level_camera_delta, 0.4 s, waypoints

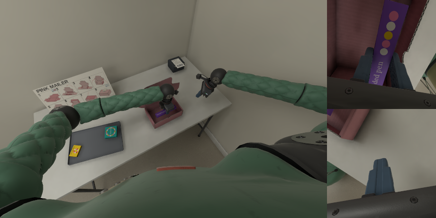R 234 721 555, -33 94 9, 27 0 96, 0. L 17 783 471, 0 100 0, 49 0 -87, 27. Base. Camera 880, 0 85 53, 100 0 0

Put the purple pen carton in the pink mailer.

R499500500500500500500 L499562500500499500498 B500500500
